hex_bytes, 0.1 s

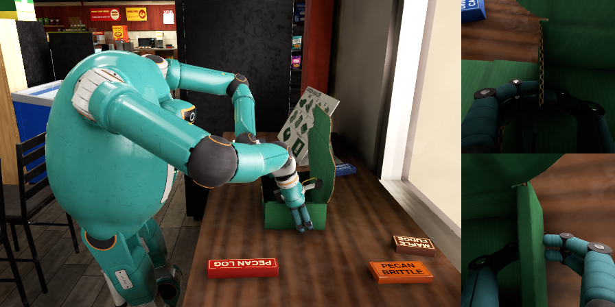R 205 512 896, 38 92 12, -5 15 -99, 10, tips 0 -13 128, 12 13 128, -12 15 129. L 212 513 1139, 71 71 0, 0 0 -100, 0, tips 0 9 128, 12 -7 130, -12 -6 130. Base. Camera 527, 0 32 95, 100 1 0

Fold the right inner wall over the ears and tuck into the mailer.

8088077F775381C7BCFFA8008008008007EF7FE8007F47FE81A7FC7D980473C814FFF80080E8018007E77FD8007E8801800800800
